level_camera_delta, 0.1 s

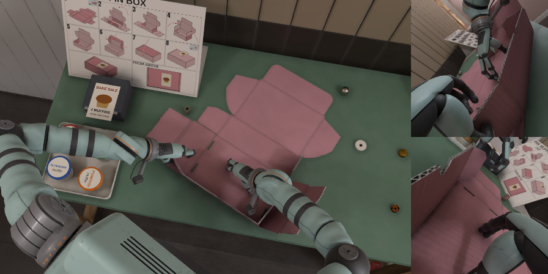R 103 1334 391, -1 100 3, -65 -3 76, 81, tips 13 -9 103, 18 85 105, 4 85 105. L -66 1287 438, 25 97 6, -94 26 -21, 23, tips 14 -14 91, 14 -64 91, 5 -37 62. Base. Camera 1347, 0 93 37, 100 0 0

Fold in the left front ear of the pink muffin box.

R500512498499500500486t499507502i500501500m499503502 L524495507499516500499t500500500i500500501m500500500 B500500500
